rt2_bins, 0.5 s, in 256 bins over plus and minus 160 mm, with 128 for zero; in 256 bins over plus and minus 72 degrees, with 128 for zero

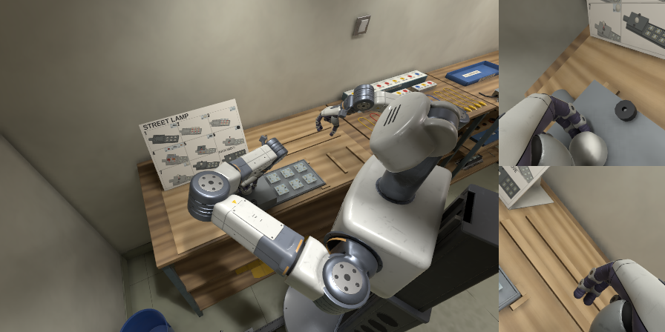R 352 -408 180, 0 0 -100, 99 -15 0, 42, tips 15 18 124, 24 75 126, 6 75 125, -10 40 66, -21 39 60. L 492 -9 91, 1 -1 -100, -69 -72 0, 37, tips 15 -19 125, 23 -72 126, 6 -72 126, -10 -43 56, -22 -42 51. Base. Camera 97 454 854, 43 -54 -72, -80 -60 -4

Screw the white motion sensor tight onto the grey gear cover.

0 128 128 128 128 128 128 143 128 128 128 128 128 128 128 128 128 128 128 128 128 128 128 128 128 127 129 129 49 200 130 116 123 128 135 125 128 134 126 128 128 128 128 128 128 128 128 128
